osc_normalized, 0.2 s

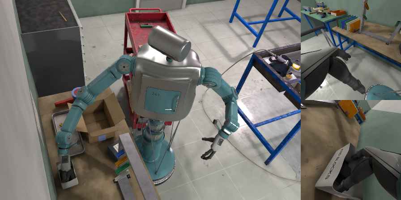R 531 -487 56, 10 -15 -98, 94 35 4, 96, tips 15 -12 123, 21 104 125, 4 106 126. L 300 290 169, -17 -57 -81, -98 -1 21, 96, tips 15 12 123, 21 -106 124, 4 -106 125. Base. Camera 1226 -86 1526, -68 1 -73, -10 99 11

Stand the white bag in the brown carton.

[0.000, 0.000, 0.000, 0.000, 0.000, 0.000, -1.00, 0.000, 0.000, 0.000, 0.000, 0.000, 0.000, 0.000, 0.000, 0.000, 0.000, 0.000, 0.000, 0.000, 0.000, 0.000, -1.00, 0.000, 0.000, 0.000, 0.000, 0.000, 0.000, 0.000, 0.000, 0.000, 0.000, 0.000, 0.000]
